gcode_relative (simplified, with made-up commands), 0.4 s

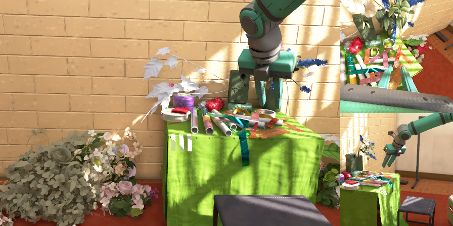R 517 -232 88, 33 -51 -79, -84 -54 -1, 31. Camera -87 336 257, 89 -38 -26, -39 -92 3

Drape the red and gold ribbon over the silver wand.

G91 G1 X5.7 Y-15.2 Z-18.4 A-0.5 B0.4 C0.0 S31.4
